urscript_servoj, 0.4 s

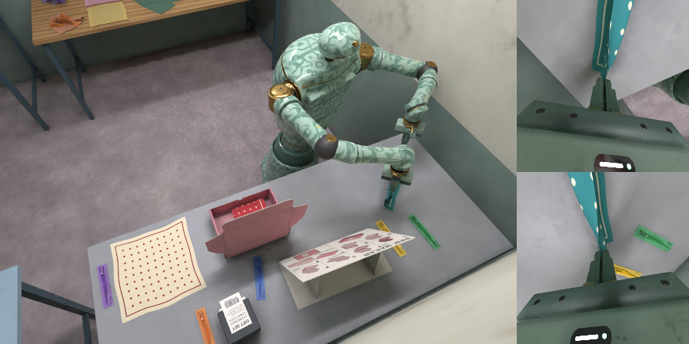R joints 106 12 -101 69 -112 87 -86, 615 -38 930, 16 9 -98, 87 46 19, 2. L joints 92 46 -82 116 115 -117 45, 483 203 930, 16 8 -98, -88 -45 -17, 2. Torso joints 266. Base. Camera 790 -892 2039, -44 33 -84, 60 80 1
servoj([1.8496, 0.2070, -1.7679, 1.2018, -1.9503, 1.5121, -1.5029]) # right
rq_move(250) # right
servoj([1.6132, 0.8006, -1.4309, 2.0222, 2.0101, -2.0494, 0.7868]) # left
rq_move(250) # left
set_torso([0.266])
set_base([0.000, 0.000, 0.0000])

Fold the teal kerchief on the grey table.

servoj([1.8187, 0.2956, -1.7813, 1.3761, -2.0073, 1.4496, -1.3835]) # right
rq_move(253) # right
servoj([1.5677, 0.7931, -1.4703, 2.1119, 1.9217, -2.0245, 0.8741]) # left
rq_move(255) # left
set_base([0.000, 0.000, -0.0001])
